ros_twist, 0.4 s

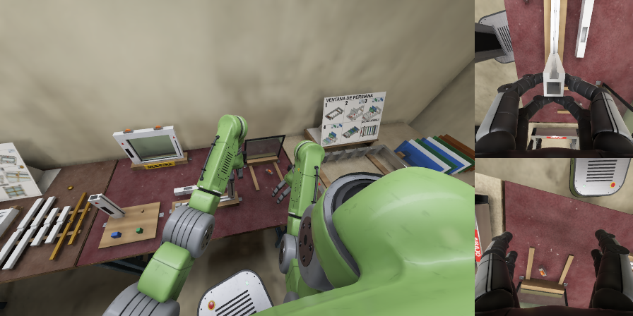R 327 -406 161, 0 0 -100, 0 100 0, 126, tips 18 -74 147, 18 74 147, -18 74 147, -18 -74 147. L 470 -197 235, 0 -1 -100, 97 -25 0, 20, tips 18 17 146, 18 -18 146, -18 -5 142, -18 5 142. Base. Camera 104 -36 797, 60 -29 -75, -43 -90 0

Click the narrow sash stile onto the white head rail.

right_twist: {linear: {x: 0.000, y: 0.000, z: 0.000}, angular: {x: 0.00, y: 0.00, z: 0.00}}
right_gripper: {position: 0.126}
right_thumb: {thumb_x: 0.000, thumb_y: 0.000, thumb_z: 0.000}
right_index: {index_x: 0.000, index_y: 0.000, index_z: 0.000}
right_middle: {middle_x: 0.000, middle_y: 0.000, middle_z: 0.000}
right_ring: {ring_x: 0.000, ring_y: 0.000, ring_z: 0.000}
left_twist: {linear: {x: -0.001, y: 0.000, z: -0.023}, angular: {x: 0.00, y: 0.00, z: 0.00}}
left_gripper: {position: 0.004}
left_thumb: {thumb_x: 0.000, thumb_y: 0.000, thumb_z: 0.000}
left_index: {index_x: 0.000, index_y: 0.000, index_z: 0.000}
left_middle: {middle_x: 0.000, middle_y: 0.000, middle_z: 0.000}
left_ring: {ring_x: 0.000, ring_y: 0.000, ring_z: 0.000}
cmd_vel: {linear: {x: 0.000, y: 0.000}, angular: {z: 0.000}}
